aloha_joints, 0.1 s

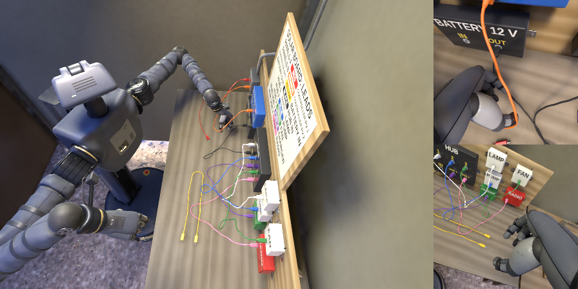R joints 143 84 -102 122 -68 82 -146, 386 -286 363, -7 25 -97, 96 26 0, 24, tips 15 20 125, 15 74 125, 7 43 74, -10 40 66, -21 39 60. L joints 98 87 -108 124 -118 66 -68, 460 368 94, 16 -47 -87, -52 -79 33, 24, tips 15 -20 125, 15 -74 126, 6 -44 74, -10 -40 66, -21 -39 60. Torso joints 639. Base. Camera 670 -405 1116, -17 53 -83, 93 37 5
[1.711, 1.516, -1.877, 2.168, -2.053, 1.151, -1.191, 0.25, 0.015, -0.020, 0.125, 0.015, -0.074, 0.126, 0.006, -0.044, 0.074, -0.010, -0.040, 0.066, -0.021, -0.039, 0.060, 2.498, 1.462, -1.779, 2.126, -1.192, 1.427, -2.552, 0.25, 0.015, 0.020, 0.125, 0.015, 0.074, 0.125, 0.007, 0.043, 0.074, -0.010, 0.040, 0.066, -0.021, 0.039, 0.060, 0.639, 0.000, 0.000, 0.000]

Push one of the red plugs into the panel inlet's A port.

[1.797, 1.468, -2.008, 2.221, -2.079, 0.969, -1.284, 0.25, 0.015, -0.019, 0.124, 0.015, -0.074, 0.126, 0.006, -0.044, 0.074, -0.010, -0.040, 0.066, -0.021, -0.039, 0.060, 2.482, 1.464, -1.765, 2.127, -1.194, 1.426, -2.552, 0.24, 0.015, 0.020, 0.125, 0.015, 0.073, 0.125, 0.007, 0.043, 0.075, -0.010, 0.040, 0.066, -0.021, 0.039, 0.060, 0.639, 0.000, 0.000, 0.000]
